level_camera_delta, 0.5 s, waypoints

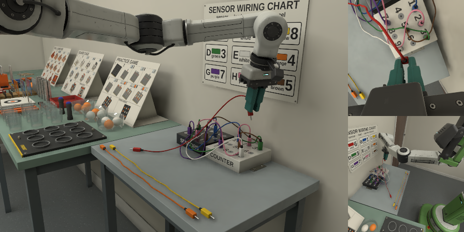R 227 222 854, -8 97 21, 93 0 37, 11. Base. Camera 418, 0 28 96, 100 0 0

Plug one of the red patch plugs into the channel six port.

R517537512534501513489 B500500500
